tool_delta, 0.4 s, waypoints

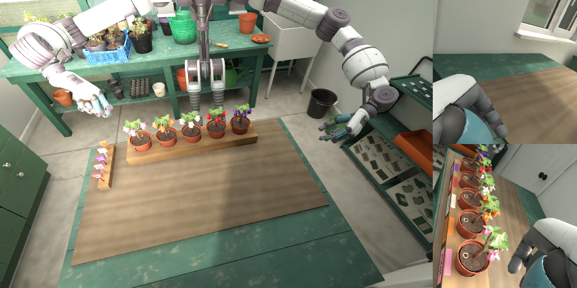R -454 493 562, -5 99 -10, 94 1 -33, 30, tips 24 23 135, 24 92 136, 9 54 93. L 457 624 585, -73 65 21, 27 0 96, 21, tips 21 -29 154, 22 -87 155, 9 -54 93. Base. Camera 733, -1 76 64, 100 1 0

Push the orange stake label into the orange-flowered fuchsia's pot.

R502459551489450469499t500502501i500498500m500500499 L500500500500500499499t500500500i500501500m500500500 B500500500
